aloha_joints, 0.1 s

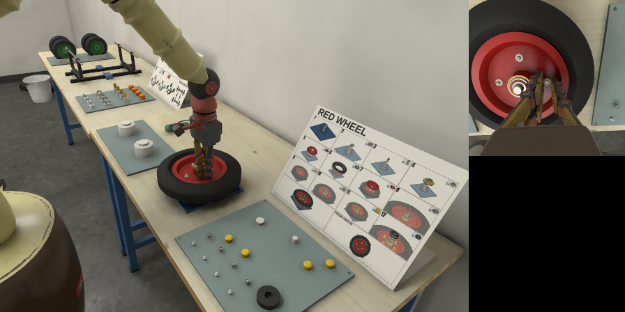R joints -23 20 22 98 0 39 0, 544 221 65, 0 0 -100, 39 -92 0, 12. Torso joints 231. Base. Camera 461 -579 612, 18 84 -52, 98 -19 3
[-0.405, 0.356, 0.392, 1.710, -0.002, 0.679, 0.005, 0.09, 0.231, 0.000, 0.000, 0.000]

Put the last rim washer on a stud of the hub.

[-0.407, 0.378, 0.348, 1.741, -0.006, 0.665, 0.011, 0.21, 0.231, 0.000, 0.000, 0.000]
